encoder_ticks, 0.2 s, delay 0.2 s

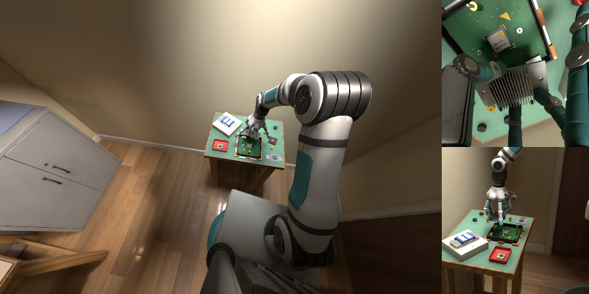R joints -19 36 101 5 41 -2, 575 195 106, 1 7 -100, 95 30 3, 49, tips 0 -31 147, 98 -32 141, 18 26 146, -20 27 147, -99 -32 140. Torso joints 704. Camera 6 209 834, 48 16 -86, 31 -95 0
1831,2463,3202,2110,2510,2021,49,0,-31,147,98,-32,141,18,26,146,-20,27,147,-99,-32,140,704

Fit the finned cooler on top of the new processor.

1820,2461,3289,2129,2438,1878,34,0,-25,145,102,-33,138,16,23,145,-16,21,145,-97,-32,141,704
